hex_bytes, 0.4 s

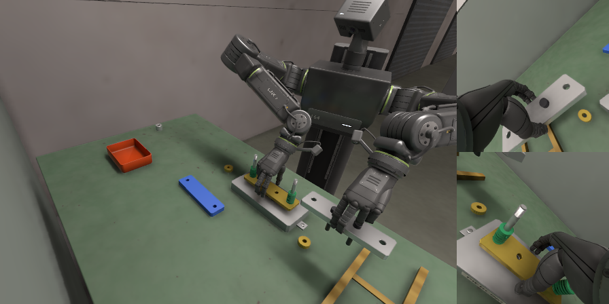R 153 465 540, 0 100 1, -74 0 -67, 63, tips 13 1 105, 20 77 106, 5 78 106, -8 34 56, -18 33 50. L 258 359 332, 0 100 0, 75 0 66, 43, tips 13 -11 105, 21 -67 106, 6 -67 105, -8 -36 47, -18 -35 42. Camera 1368, 4 54 84, 100 -7 0

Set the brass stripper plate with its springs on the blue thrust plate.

8017EF8228057FC81D9E18018AC8018007548017FF73E801800800800800800800800800800800800800A67800800800800800800800800800800800800800800800
